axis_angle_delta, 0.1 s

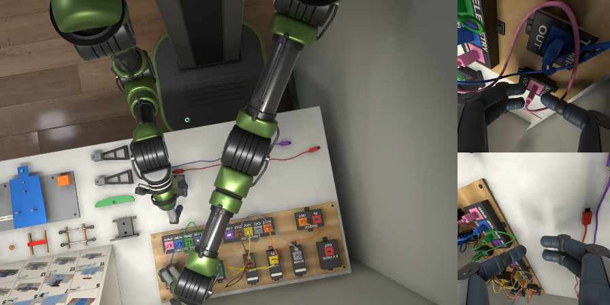R 474 -152 68, 27 21 -94, -95 20 -23, 21, tips 0 -19 129, 12 18 131, -12 19 131. L 690 -229 31, -21 -46 -86, 92 20 -33, 21, tips 0 18 128, 12 -19 130, -12 -19 130. Base. Camera 461 -22 1401, -7 2 -100, 18 98 0

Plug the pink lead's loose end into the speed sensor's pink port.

right position: 0.0 0.0 -0.1; rotation: -0.06 1.00 -0.07 0.1; gripper: 2.0; thumb: 0.0 0.0 0.0; index: 0.0 -0.1 -0.1; middle: 0.0 0.0 0.0
left position: -0.1 0.0 0.0; rotation: 0.25 0.97 0.09 0.2; gripper: 2.9; thumb: 0.0 0.9 0.3; index: 0.0 0.0 0.0; middle: 0.0 0.1 0.0
base: 0.0 0.0 0.0
